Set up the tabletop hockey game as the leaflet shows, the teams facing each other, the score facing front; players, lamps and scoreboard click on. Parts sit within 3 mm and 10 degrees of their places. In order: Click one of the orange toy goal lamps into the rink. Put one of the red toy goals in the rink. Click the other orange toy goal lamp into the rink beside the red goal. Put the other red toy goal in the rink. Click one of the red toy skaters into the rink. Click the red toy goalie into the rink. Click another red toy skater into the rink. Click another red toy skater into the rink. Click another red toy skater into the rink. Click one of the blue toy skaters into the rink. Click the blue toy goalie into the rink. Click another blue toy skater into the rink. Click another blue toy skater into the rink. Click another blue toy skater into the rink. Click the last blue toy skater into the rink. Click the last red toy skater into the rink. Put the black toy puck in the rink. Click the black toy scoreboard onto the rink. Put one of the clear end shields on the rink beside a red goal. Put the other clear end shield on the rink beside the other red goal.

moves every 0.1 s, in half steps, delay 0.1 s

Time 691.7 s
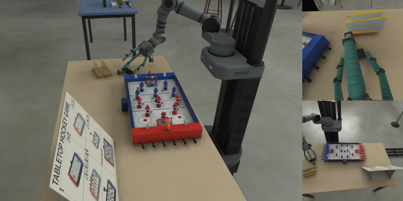C533 R466676611431545444428455553100e532584648

R496504495500500500500
hold
hold
R500500500
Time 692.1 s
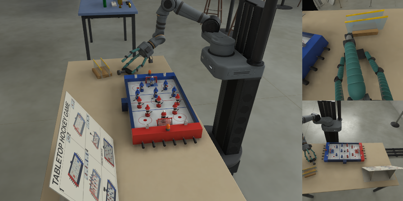C533 R465676610430545444428455553093e531586647

R500500500500500500492
hold
hold
R500498500
R500484500
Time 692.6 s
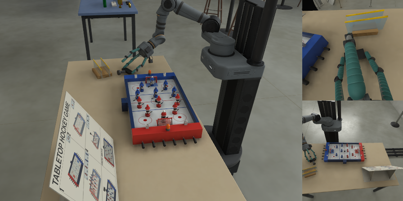C533 R465676610430545444428455553093e531586647

R500470500
R502466499
R502474499
R500486500
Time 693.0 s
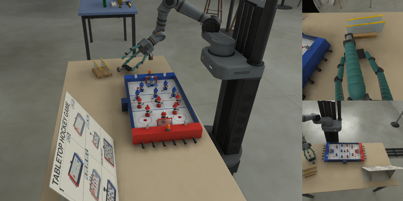C533 R465670610430546445428455553093e533581646

hold
hold
hold
R503494500511504494500
R508488501524506489500
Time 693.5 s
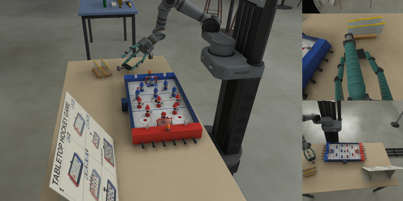C533 R465669610430545444428455553093e533579646

R514484499532506486500
R516484501534508485500
R518488501532508483500
R523490500534506482500
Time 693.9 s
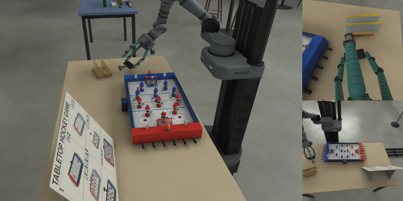C533 R468666611433562459426452547093e539566636

R524492502533506480500
R526492501533506480500
R526494501533506480500
R526494501532506479500
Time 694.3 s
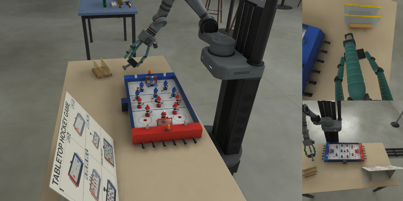C533 R473664611442579478421453539093e546555626

R524496502530506477500
R525498504530506477500e485474444
R527496502529506476500e483478440
R526494501530506473500
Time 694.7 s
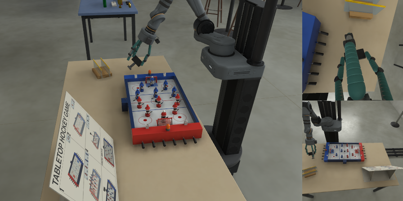C533 R479664611456590499415459533093e546550615

R529496498527506470500
R528496501526506471500
R528498501523506470500
R527498500520506470500
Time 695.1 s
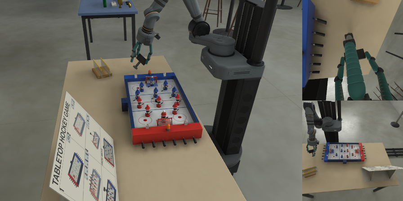C533 R485663611477596518409472530093e541549605

R527500500519506468500
R530500500517506467500
R529502498515506466500
R529502498512508466500
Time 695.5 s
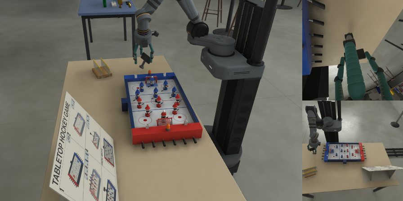C533 R491662611501595531405491531093e533552598

R527506500509508466500
R526508498506508465500
R523512498506508468500
R519516498504508472500
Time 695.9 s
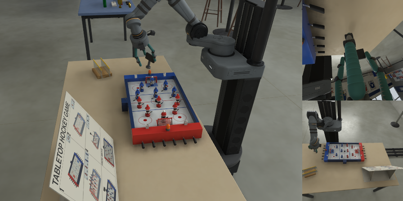C533 R497663610528589535408514537093e521559593

R510518500503506480500
R506518501
R503516500500500497500
R502510499
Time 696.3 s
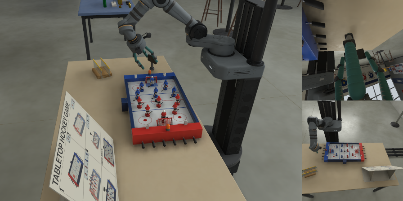C533 R500667610543583535413527541093e513567591

hold
R500502500
hold
hold
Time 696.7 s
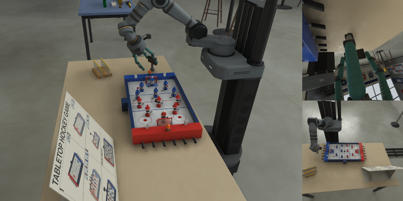C533 R500668610543583535413528541093e512568591

hold
R500500500501500502500
R500502500
R500504500500500503500
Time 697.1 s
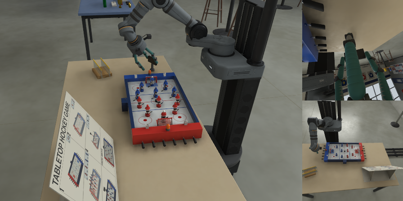C533 R500669610543583535413527541093e512568591

R500506500
hold
R500504500
R500506500
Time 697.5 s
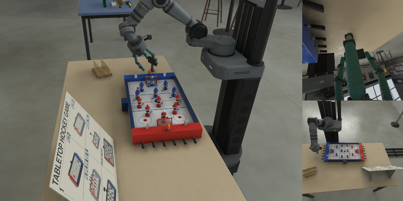C533 R500669610542584535413526541093e512568591

R500506500
R500500500
hold
hold
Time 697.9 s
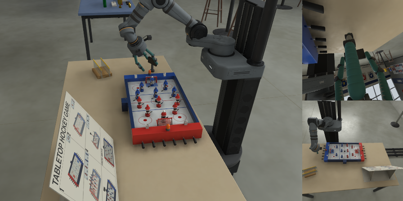C533 R500670610542584535413526541093e512568591

hold
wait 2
R500500500500500500512
hold
hold
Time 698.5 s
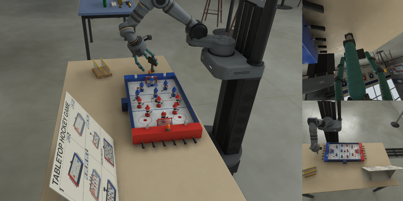C533 R500670610542584535413526541095e512568591

hold
R500498500
R494484495
R486464488496500501460
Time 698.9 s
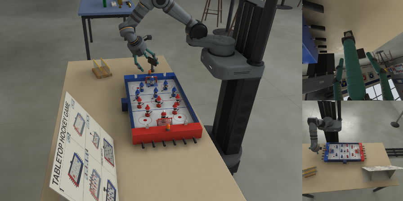C533 R500669610542584535413527541105e512568591

R484446485491502504460
R487434490483504508460
R492428496476504511460
R498428504471504512460
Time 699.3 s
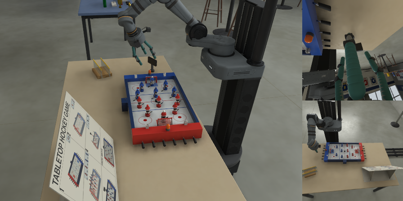C533 R496657607538589526412526540088e517562593

R508434517470506513460
R516444528468506514460
R524470535468506514461
R529500538468506511500
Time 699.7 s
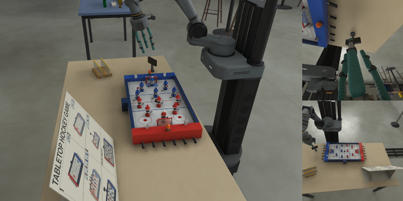C533 R499644611527596504410524537052e531552605

R527530532471504512500
R521550522474504512500
R514548509480504507500
R507536502488502504500
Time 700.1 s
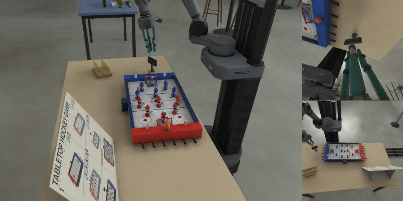C533 R504651617518597483409523535027e541549617

R502520499
R501508502
hold
R500500500
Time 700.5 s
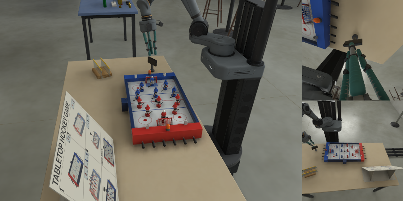C533 R505655617517596480409523535027e540550620

hold
R499510498
R499522498501498502500
R500530497
R502534496
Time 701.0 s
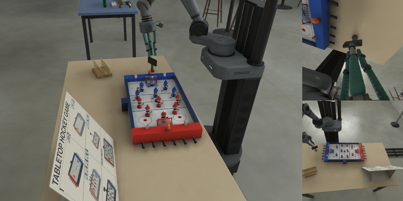C533 R505657617516597480409523534027e539551620

R502532496
R503524498
R502516499
R502510499498500501487
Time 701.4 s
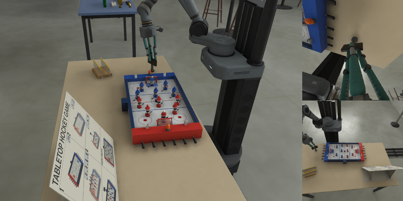C533 R505664616516597480409522534027e536552621

R500506500
R500504500
hold
hold
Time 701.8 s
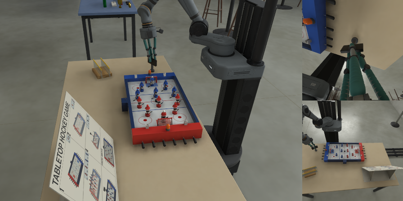C533 R505665616516597480409522534020e535553621

R500502500500500500491
hold
hold
hold
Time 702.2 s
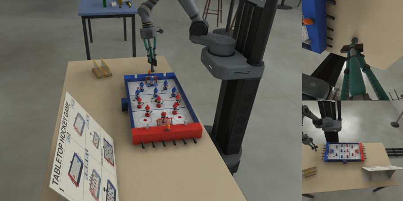C533 R505665616516597480409522534020e535553621

R500488500
R500472500
R502468499
R502472499
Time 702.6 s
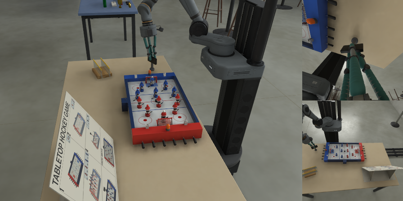C533 R505661616516597480409522534020e537552621

R500484500
hold
R500500500
hold
R499498498
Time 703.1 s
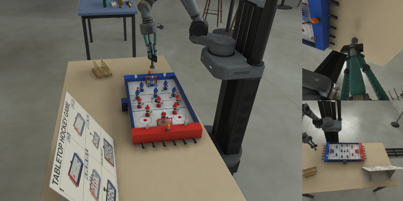C533 R505659616516597480409522534019e539550620

R494478479500504500500
R488454454500508500500
R483444430502512499500
R479448416502512499500
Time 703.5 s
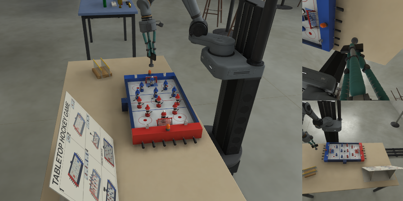C533 R503652610515597479410522538019e541549617

R476458408500512500500
R474468402499514498500
R474474399497514500500
R473478398498514501500
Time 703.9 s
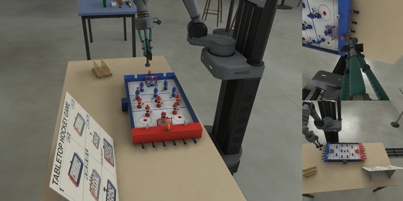C533 R497643589513597479415522547019e541547606

R473482398498514501500
R473484398500514500500
R471488399500512500500
R473490398498512501500
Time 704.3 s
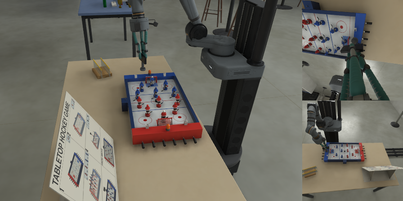C533 R490639567511597478420522556019e538548595

R473492398498514501500
R473494398498514501500
R472496396498514501500
R470500397498514501500
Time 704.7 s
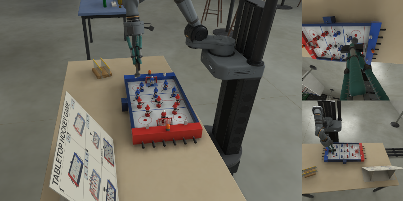C533 R484638545509597477426522564019e532551582

R470504397498514501500
R471508399497514502500
R472518403498512504500
R474526409500512503500
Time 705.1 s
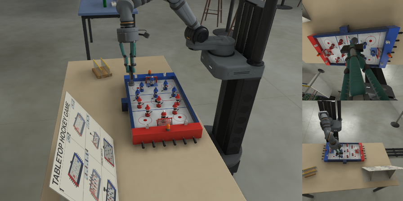C533 R477639522507597476433523571019e525557567

R479532428500510503500
R484534452498508501500
R489526478497504502500
R494518495
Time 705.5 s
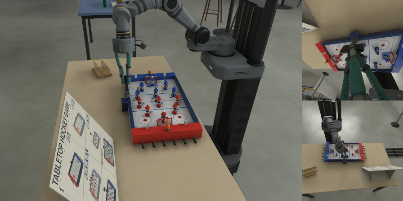C533 R473646509505597476438522575019e520564556

hold
hold
hold
hold
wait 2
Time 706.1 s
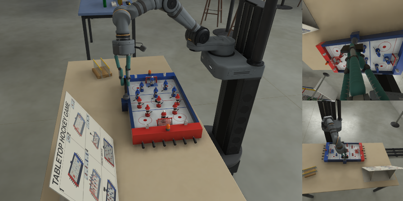C533 R472648509504597475438522575019e520565555

hold
R501502502
hold
R500500500
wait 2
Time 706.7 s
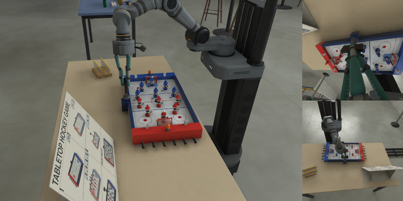C533 R472648509504597475438522575019e520565556

R496500498
R493502498501502502500
R495502496
R498502497
R500504500
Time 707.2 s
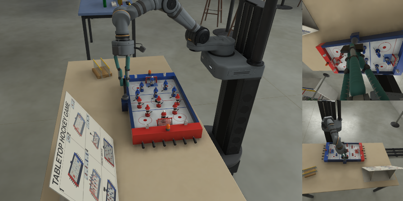C533 R471648508504597476438521576019e519565555

R500508500
R500508500
R500508500
R500508500
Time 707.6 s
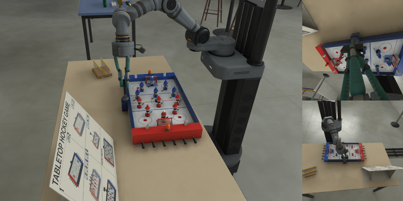C533 R471649508503597476438521576019e519566555

R500508500
R500508500
R500508500
R500510500
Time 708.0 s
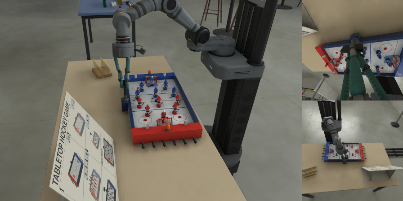C533 R471651508503597475438521576019e519566555

R500512500
R499514498
R499516498
R499520498
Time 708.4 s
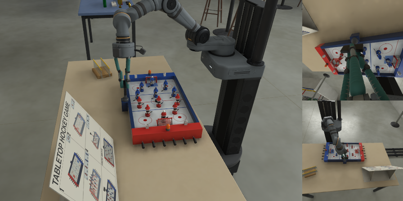C533 R471651508503597475438522576019e519566555

R499502498500500500500
hold
hold
hold
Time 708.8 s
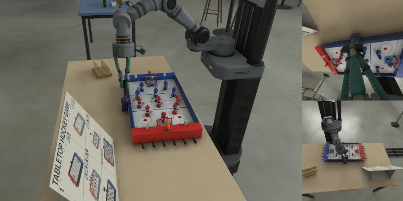C533 R471651508503597475438522576019e519565555

hold
hold
R499502498502500499500
R499500498
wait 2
R499500498500500500511
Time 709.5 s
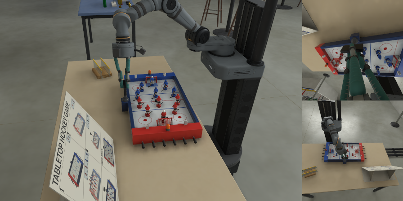C533 R471651508503597475438522576019e519566555

hold
hold
hold
R500488503
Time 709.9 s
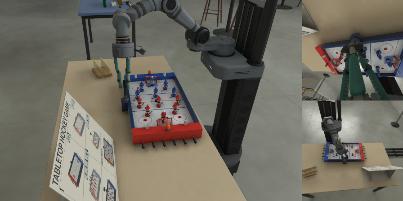C533 R471651508503597475438522576031e519566555

R499468508
R496450515
R496438521503498500500
R490430530507498502491
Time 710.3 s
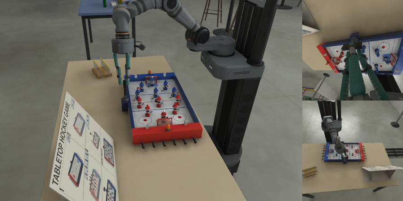C533 R471645510503597475438522576031e520564556

R484428542509496506500
R478432557512494506500
R470440570515494506500
R466452578516494508500
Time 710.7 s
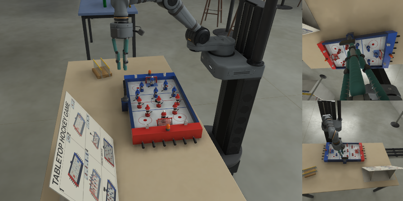C533 R468629519500598481435515575022e520562559

R464466585516492508500
R459476591516492508500
R455486594517494510500
R457496595519494508500
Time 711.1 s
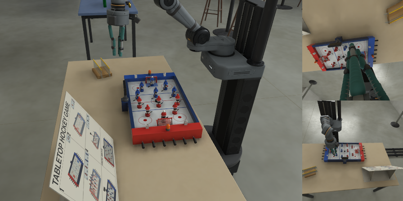C533 R460620537495600492431502572022e517563563

R457502595518494507500
R457508593516494508500
R457516593518492507500
R459522591518492504500
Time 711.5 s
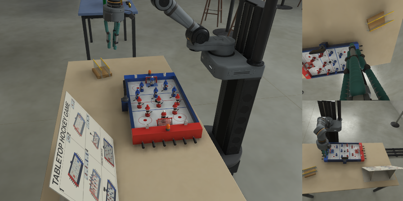C533 R452620558489599504428490568022e514565569

R459530589518494504500
R458538587518494504500
R460542583518492504500
R462552579518492504500
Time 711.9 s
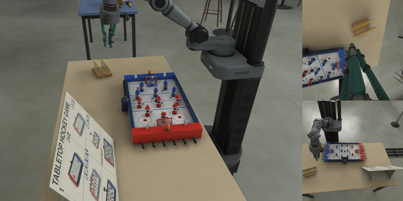C533 R444627578487598516424479562022e510568576

R464560572517492502500
R468568564517494502500
R472574556516494505500
R477580545516494505500
